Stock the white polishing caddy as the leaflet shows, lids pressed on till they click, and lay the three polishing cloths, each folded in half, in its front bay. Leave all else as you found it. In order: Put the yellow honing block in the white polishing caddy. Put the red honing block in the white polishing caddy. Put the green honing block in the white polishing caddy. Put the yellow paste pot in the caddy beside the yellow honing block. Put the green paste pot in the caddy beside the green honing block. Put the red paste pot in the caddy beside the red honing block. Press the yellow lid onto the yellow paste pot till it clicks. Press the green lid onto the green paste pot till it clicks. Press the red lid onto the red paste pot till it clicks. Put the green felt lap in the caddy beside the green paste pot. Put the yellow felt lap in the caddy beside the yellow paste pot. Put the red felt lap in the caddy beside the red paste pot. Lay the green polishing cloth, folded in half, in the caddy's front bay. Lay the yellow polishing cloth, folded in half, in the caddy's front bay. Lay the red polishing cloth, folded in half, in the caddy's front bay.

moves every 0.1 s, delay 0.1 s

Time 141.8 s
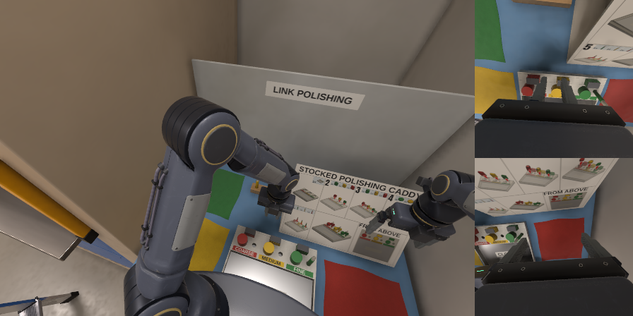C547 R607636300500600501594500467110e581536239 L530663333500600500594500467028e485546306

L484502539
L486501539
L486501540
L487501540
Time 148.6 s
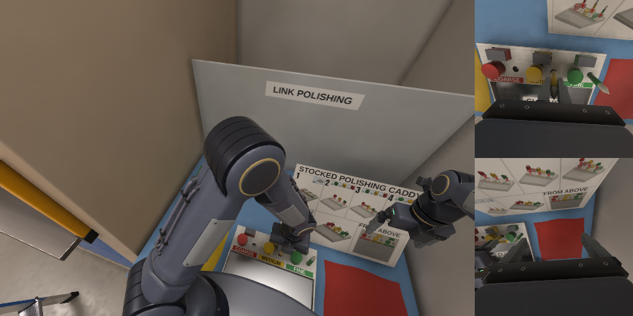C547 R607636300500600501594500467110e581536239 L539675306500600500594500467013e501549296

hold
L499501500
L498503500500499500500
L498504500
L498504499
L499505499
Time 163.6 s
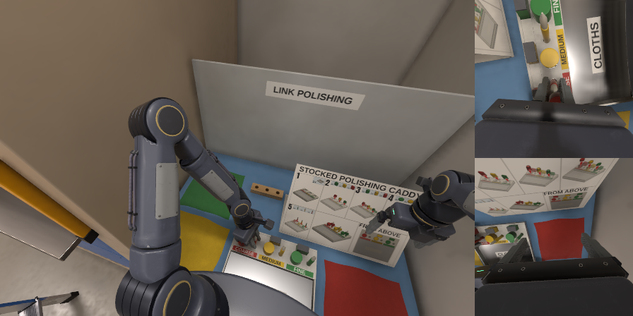C547 R607636300500600500594500467110e581536239 L517682314529594482445501416022e459560330

R487501503500497500500 L496480501500496500500
R482501504500495500495 L495472501500494500503
R478501505500494500500 L494465502500493500500
R476501506500493500493 L493463503500492500500
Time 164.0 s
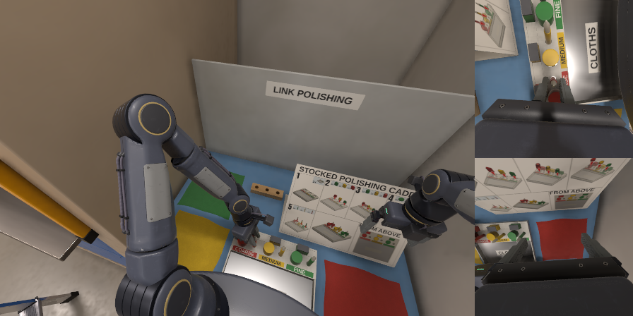C547 R603637302500600500596500471110e581536239 L516674314530594483450501414022e453555325

R475501507500493500500 L491471507500489501500
R474501508500493500500 L490482511500486502500
R475502507500493500497 L488492514499484503500
R474502507501492500495 L487497516499483504504
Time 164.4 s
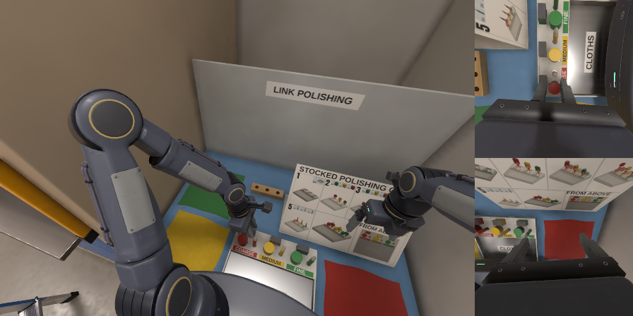C547 R594637305500600500598500480103e580535241 L513663317531594487461500408025e445547315

R474502507501492500500 L486500516499482504500
R475501507500493500497 L487500516499482504500
R475501507500493500500 L486500516500482504500
R474502507500493500500 L486500517500482504503
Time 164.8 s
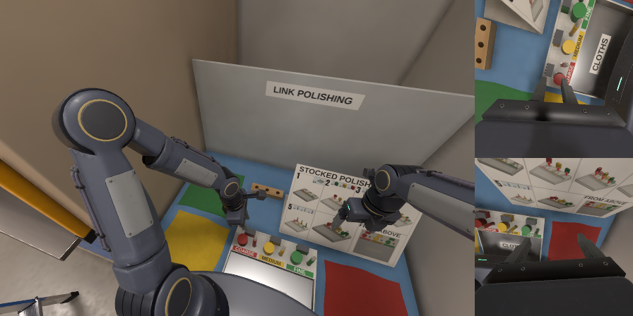C547 R582638308500600500600500492095e578535244 L507662324528596494489497401029e444545311

R474502506500493500500 L485499517500482504500
R474502507500493500495 L486499517499482504500
R475502507500493501500 L486500516499482505500
R475502507500493501500 L486501515499482505503
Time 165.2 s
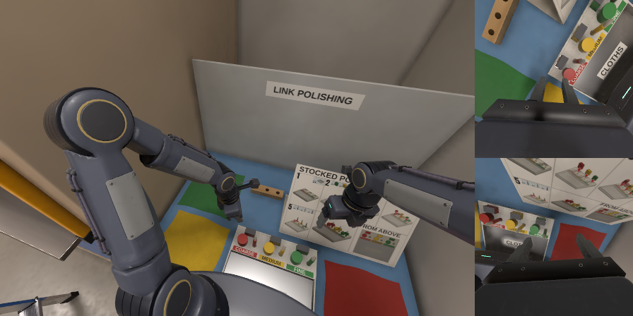C547 R572639312501600500600499502090e576535248 L501662332523597500515496401032e445543308

R476503508500492500500 L486500516500482504500
R475503509500491500495 L486500516500482504500
R476504509500491500500 L485500516499482504500
R476505509500491500500 L486501516499482504504
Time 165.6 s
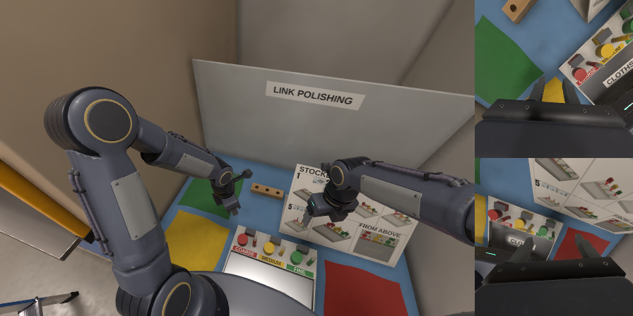C547 R563641315500600500599500512085e573536253 L496662338518598504537497407035e447543308

R477506509501491500500 L486501516499482504500
R477506509501491500495 L486501515500482505500
R477505509500491500500 L486501515500482504500
R476505510500491501500 L486501515499482503500
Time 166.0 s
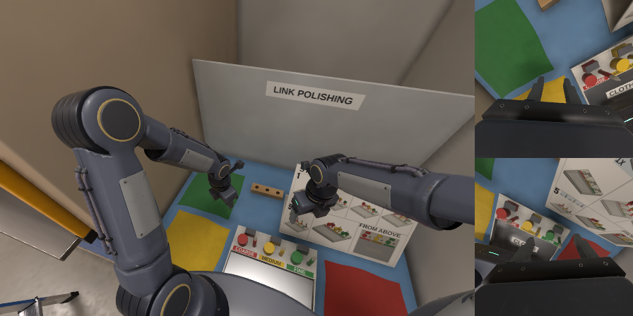C547 R553643319500600500597500525080e569537260 L490663345510599505560498420039e450543308

R476505510500491501500 L487501515499482502500
R476506509500491500495 L487502514499481501504
R477506509500491500500 L488502514499481500500
R477506509501491500500 L488502514499482500505
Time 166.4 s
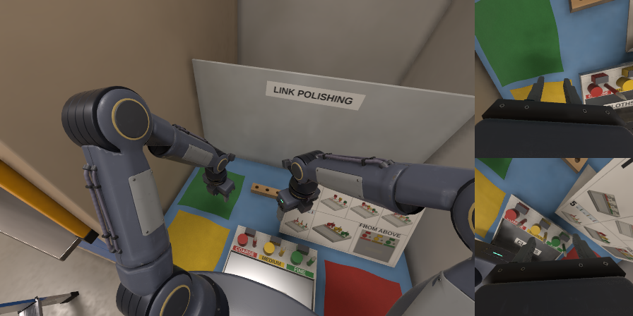C547 R543645324500600500593500537075e565539267 L485664352505600506579500439039e452544310

R477505511501490500500 L489502514499482500500
R478506511500490500495 L488503513499482500500
R479507512500490500500 L488503514499482500500
R479507513500490500497e486509517 L488503515499481500500
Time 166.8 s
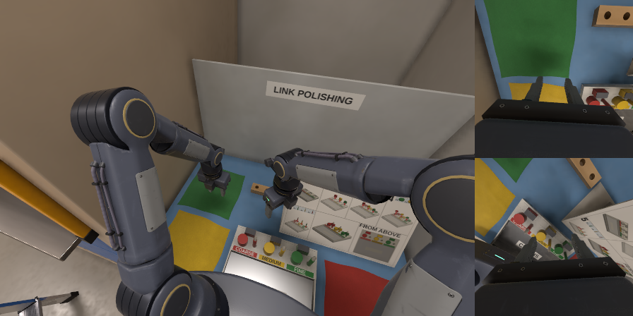C547 R533648329500600500586500551070e560541274 L479665358503600505594499465044e452545313

R481507514501491501500e486510516 L489503514499482500500
R481508515501491501497 L488503513499482500503
R482509516500491500500 L488504513499481500500
R483508517500491500497 L489503514499481500505
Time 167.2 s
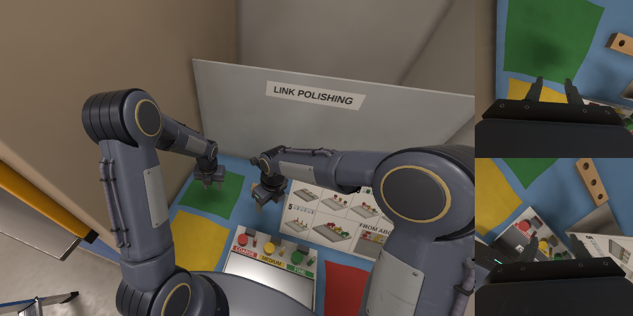C547 R524652335500600500578500562064e555545280 L474667365502600504600498491044e453547316

R485508517500491500500 L489503514499482501500
R486509517501491500497 L489503514499482501500
R486510518501491500500 L489503514499481500500
R486510519500491501497 L489503514499481500500
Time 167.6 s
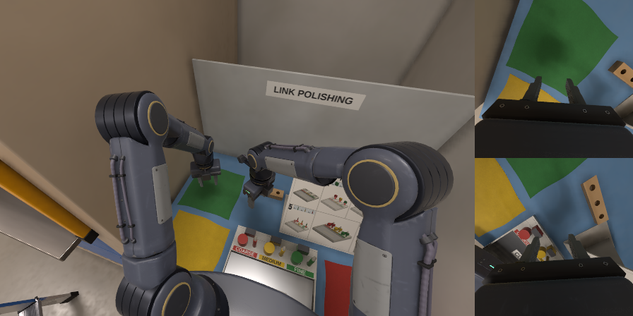C547 R518655342500600499570500571058e550551288 L470668370501600503599499515049e455550320

R486509519500491501500 L488503513499482500500
R487509518501491500500 L489503513500482500503
R488508516501492500500 L490502512500484500500
R489506513500493500497 L492502510499486500500
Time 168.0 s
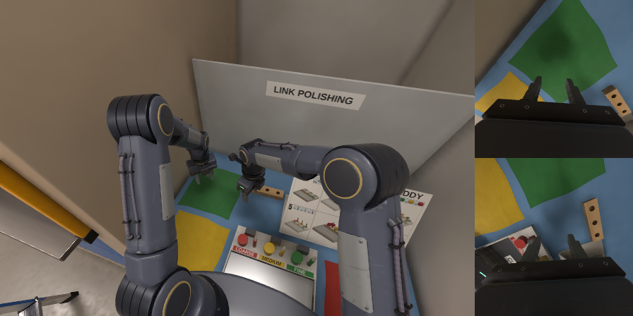C547 R512660351500600500559500581055e546559295 L465670377500600501590499544049e456553323

R493504510500495500500 L494501507499490500500
R496503506501497500500 L496500504500493501500
R499501502
L501499500
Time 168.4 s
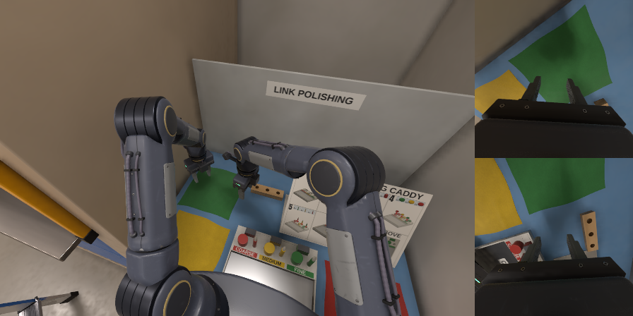C547 R508662356500600500552500585052e544563298 L462671381500600500582500558052e457556326

hold
hold
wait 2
R501499498 L501499498
R502499498 L502498498
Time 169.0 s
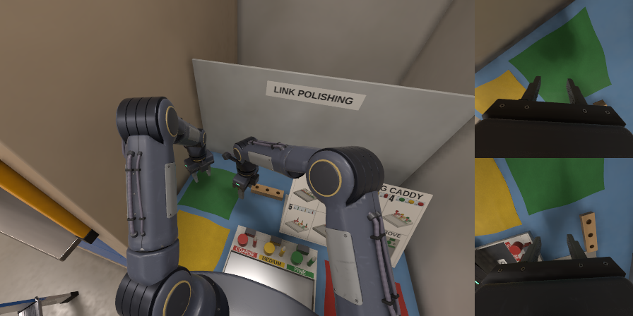C547 R508662356500600500552500585052e544563299 L462671381499600500581500558052e457556326

R502499498
hold
hold
R500501501500499500500 L499501499500498500500
R498504503500498500500 L498502500500496500500
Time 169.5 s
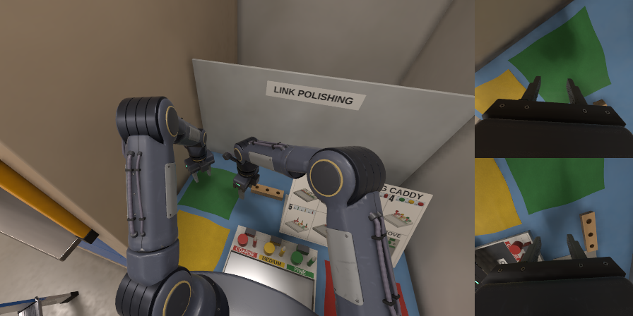C547 R508662356500600500552500585052e544563299 L462671381499600500581500558052e457556326

R495508507500497500500 L495505502500492500500
R492512510500496500500 L493507504500489499500
R490515513500495500500 L491509506500486499500
R488517515500494500500 L490510507500484500500
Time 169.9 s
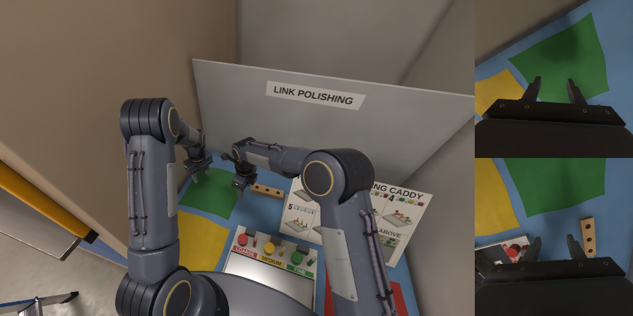C547 R506666359500600500549500587052e542567301 L460673382500600500575500566052e457557328

R487518516500493501500 L490511507500483500500
R488518516500493501500 L490512506500483500500
R488518516501494500500 L490511506500483500500
R488518516501494500500 L490511506500483500500
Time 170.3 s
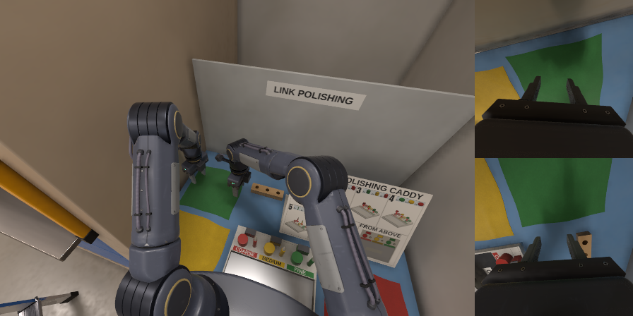C547 R501673366500600499541501591052e538578307 L456678386500600500557500582052e458562331

R487519515500494500500 L491511505500483500500
R490520514500494500500 L493511504501484500500
R492524509 L494516503501489500500
R496526505 L495521503
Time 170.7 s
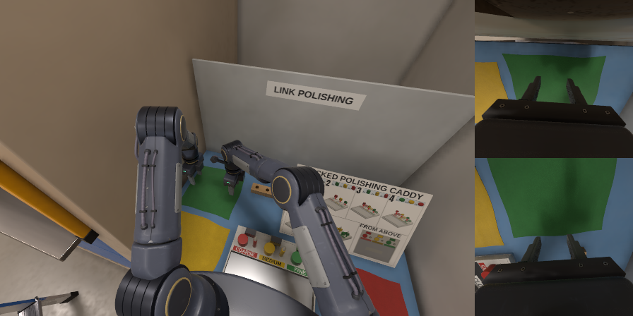C547 R496682373500600499532501595052e533592311 L452683388501600500535500594052e458567335

R499525501 L498523501
R501521500 L500520499
R501514499 L501514499
R501508499 L501508499500500500500
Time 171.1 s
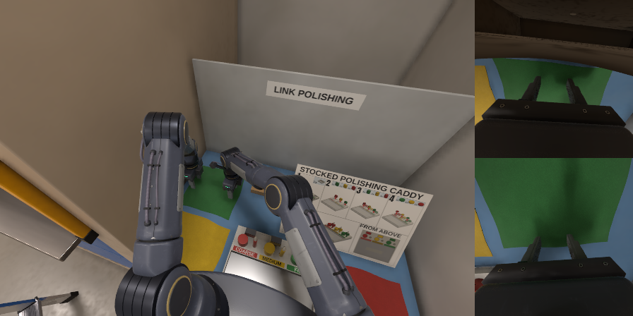C547 R495692374500600499531501595052e530601312 L450692389501600500532500595052e458573339

hold
hold
R500499498
hold
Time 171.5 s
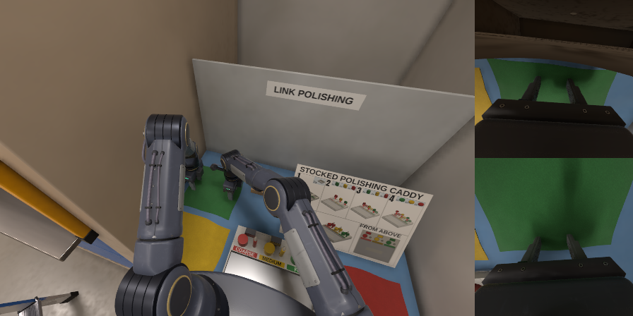C547 R495695375500600500531500595052e530603313 L450695389501600500532500595052e458575340

hold
R501500499 L501500499
R501502499 L501501499
R501503499 L501502499
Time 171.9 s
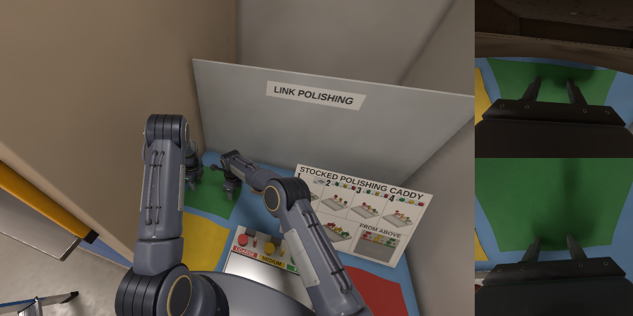C547 R495695375500600500531500595052e530603313 L451695389501600500532500595052e458575340

R501503499 L500502499
R501502499 L500503499
R501503498 L500503499
hold
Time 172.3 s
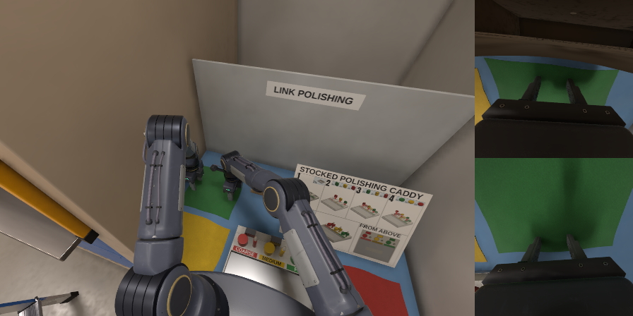C547 R495696375500600500531500595052e530604313 L451696390501600500532500595052e458576341

R501503498500499500495 L500503499500500500495
L500502499
hold
R501503499500500500500
R501503499500500500494 L500502498500500500494
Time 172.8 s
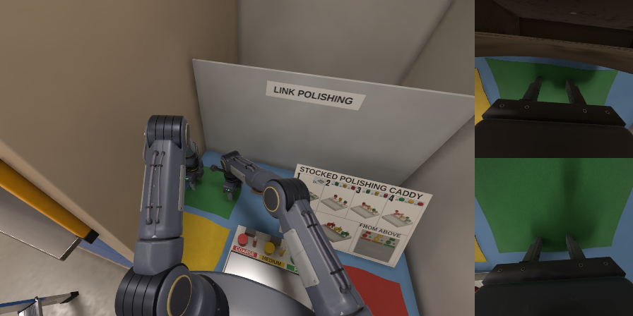C547 R495696375500600500531500595048e530604313 L451696390501600500532500595048e458576341

hold
R501502498500500500495 L500502498500500500495
hold
R501503498500500500494 L500501498500500500494
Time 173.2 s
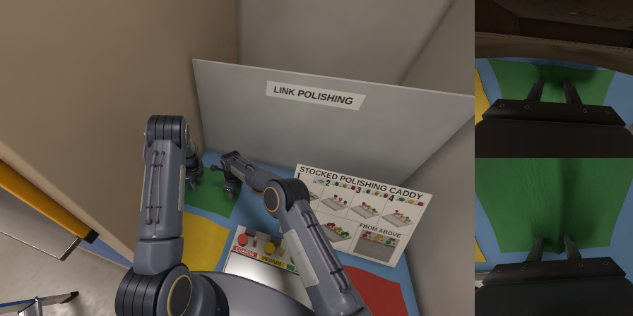C547 R495696375500600500531500595039e530604313 L451696390501600500532500595040e458576341

hold
R501503498500500500495 L500502499500500500495
R501502498
R501502498500500500494 L500502499500500501495
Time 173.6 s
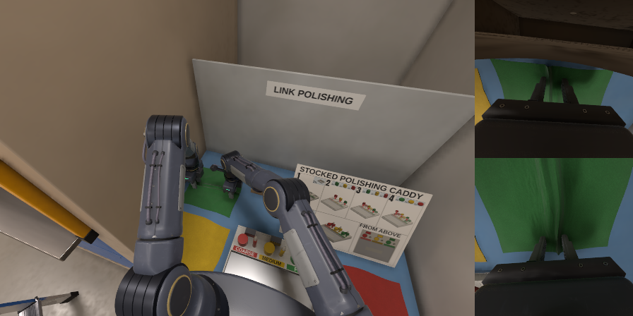C547 R495696375500600500531500595031e530604313 L451696390501600500532500595031e458576341

R501503498
R501503498500500500495 L500502498500500500494
hold
R501502498500500500494 L500502498500500500495
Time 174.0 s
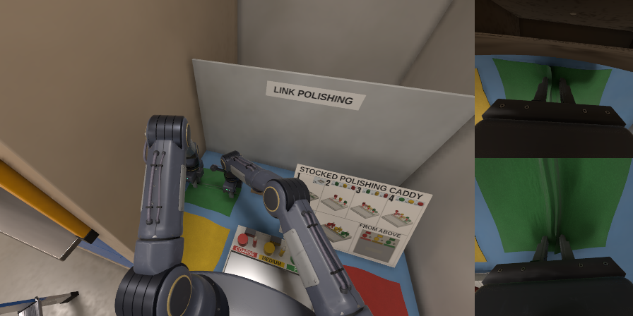C547 R495696375500600500531500595022e530604313 L450696390500600500532500595022e458576341

hold
R501503499500500500495 L500502498500500500494
hold
R501503498500500500495 L501502499500500500495
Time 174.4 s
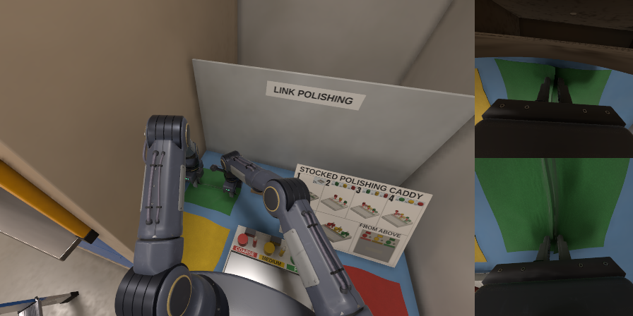C547 R495696375500600500531500595014e530604313 L450696390500600500532500595014e458576341

R501502498
R501503498500500500496 L501502499500500500495
hold
hold
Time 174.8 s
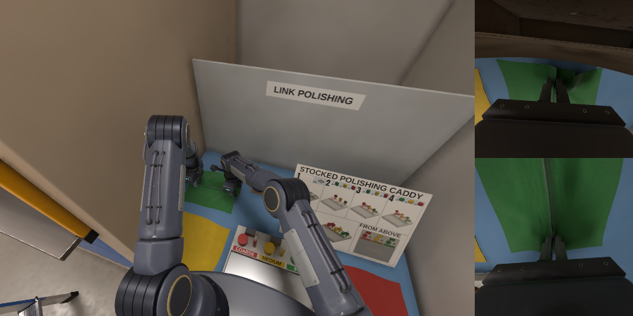C547 R495696375500600500531500595006e530604313 L450696390500600500531500595009e458576341

hold
R501502498
hold
L501501499
R501503498
L501502499
hold
hold
hold
hold
hold
R501502498
hold
hold
R501503498
hold
hold
hold
hold
hold
hold
hold
R501502498
hold
R501503498
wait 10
R501502498
hold
R501503498
L501501499
hold
L501502499
hold
hold
hold
hold
hold
hold
hold
hold
hold
R501502498
hold
hold
hold
L501501499
R501501498 L501500499
R501499498 L501499499
R501498498 L500497499
R501496498500500500495 L500495499
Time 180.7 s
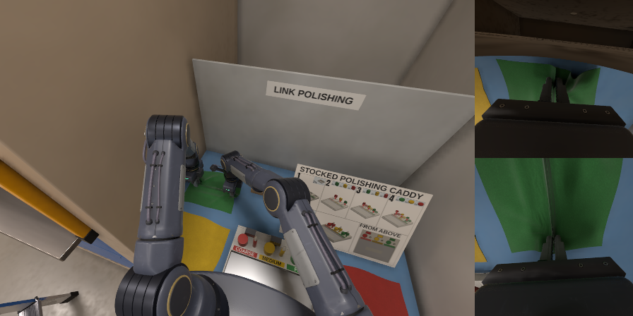C547 R495696375500600500531500595004e530603313 L451696389501600500531500595008e458576341

R501493498 L500493499
R501490499 L501491498500500500495
R501489499 L501489498
R501488498 L501487499
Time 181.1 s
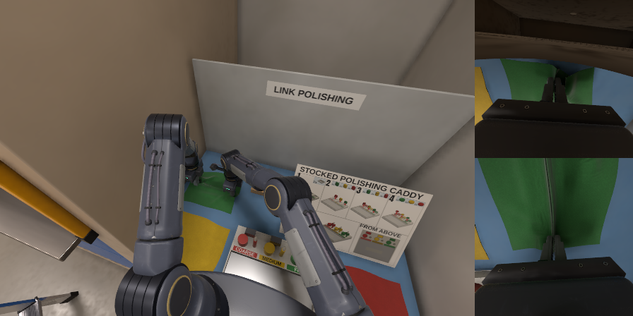C547 R495694375500600500531500595003e531601313 L451693389501600500531500595003e458574340

R500487498 L500486499
R500486499 L500486499
R501487499 L500487499
R501487499 L501488499
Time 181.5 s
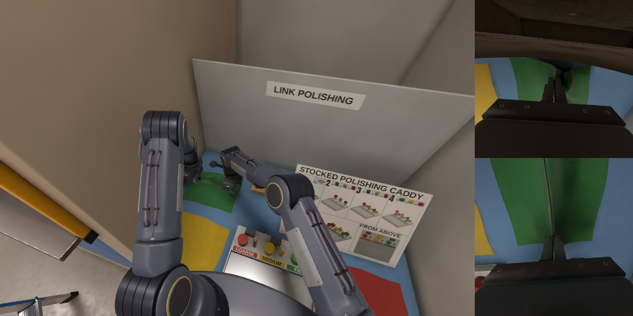C547 R495689375500600500531500595002e531598312 L451688389501600500531500595002e458570337

R501492498 L501492499
hold
hold
hold
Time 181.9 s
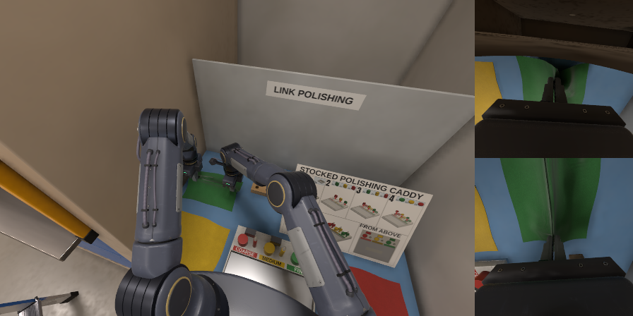C547 R495685375500600500531500595002e531596312 L451685389501600500531500595002e458569336

R501497499 L500497499
R501494499 L500494498
R501490498 L501490498
R501486498 L502486498
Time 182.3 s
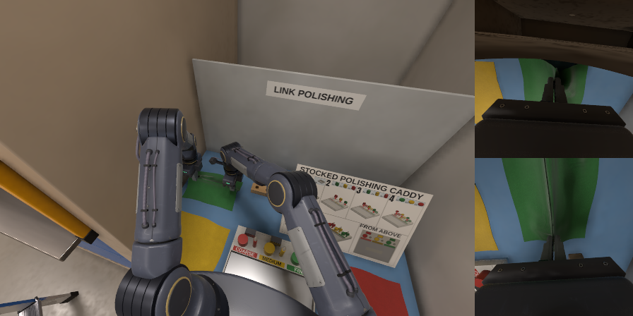C547 R495684375500600500531500595002e531595312 L451684389501600500531500595002e458568336

R502482498 L502482499
R502480498 L502480499
R502480498 L502480498
R502480498 L502479498
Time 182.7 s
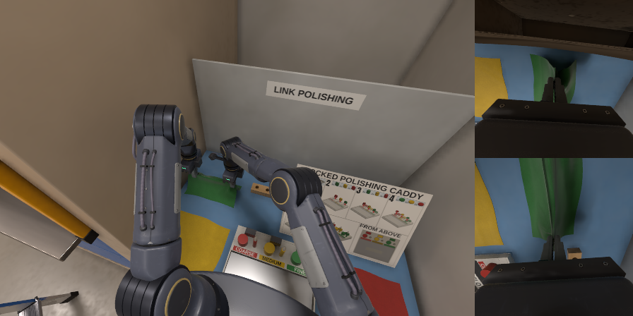C547 R495678374500600500531500595002e532591311 L451678389501600500531500595002e458564333

R502479498 L501479498
R502479498 L502479499
R502479498 L502479499
R502479498 L502479499
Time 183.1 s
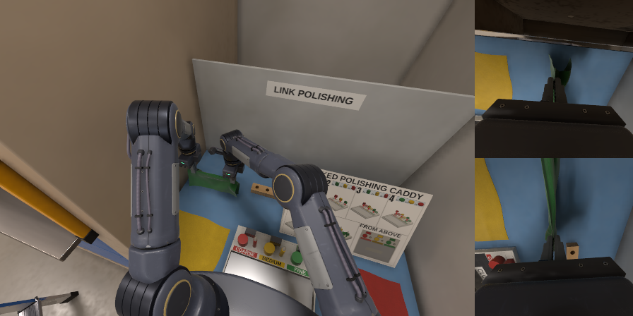C547 R496669374500600500531500595002e533586309 L452669389501600500531500595002e458560329

R502479498 L502480498
R502479499 L502480498
R502481498 L501481498
R502484498 L501483498
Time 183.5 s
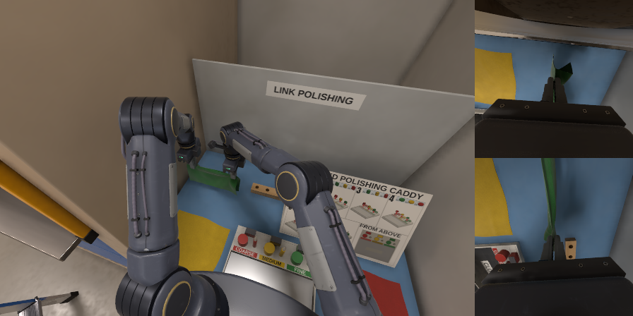C547 R496660374500600500531500595002e534582308 L452660389501600500531500595002e458556326

R501489498 L502489498
R501493499 L501493499
R501496499 L501496499
hold
